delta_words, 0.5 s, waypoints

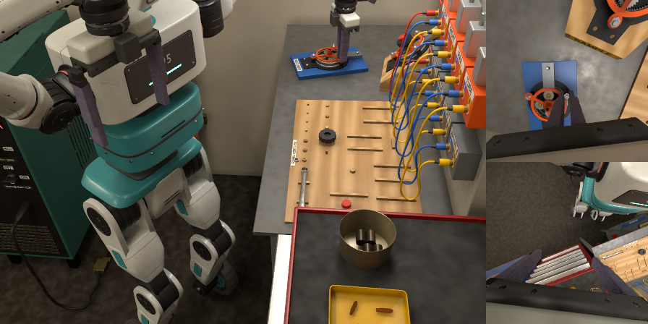R -222 504 699, 0 100 0, 63 0 77, 128. L 272 896 1520, 0 100 1, 24 1 -97, 12. Base. Camera 954, -5 66 75, 100 7 0

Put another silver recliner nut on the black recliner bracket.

R right 0 L near 2 open 15
